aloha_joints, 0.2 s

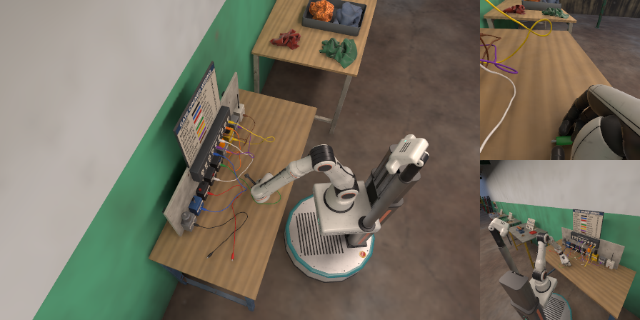R joints -2 22 122 -62 69 166, 502 -157 1, 36 -28 -89, -78 -61 -12, 9, tips 24 45 155, 25 88 156, 9 62 103, -14 58 91, -30 56 82. Torso joints 466. Base. Camera 560 721 1819, 2 -50 -87, -100 5 -5
[-0.028, 0.389, 2.123, -1.088, 1.212, 2.889, 0.07, 0.024, 0.045, 0.155, 0.025, 0.088, 0.156, 0.009, 0.062, 0.103, -0.014, 0.058, 0.091, -0.030, 0.056, 0.082, 0.466, 0.000, 0.000, 0.000]

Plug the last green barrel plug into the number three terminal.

[-0.029, 0.385, 2.125, -1.088, 1.214, 2.887, 0.07, 0.024, 0.045, 0.154, 0.025, 0.088, 0.156, 0.009, 0.062, 0.106, -0.014, 0.058, 0.094, -0.031, 0.056, 0.084, 0.466, 0.000, 0.000, 0.000]
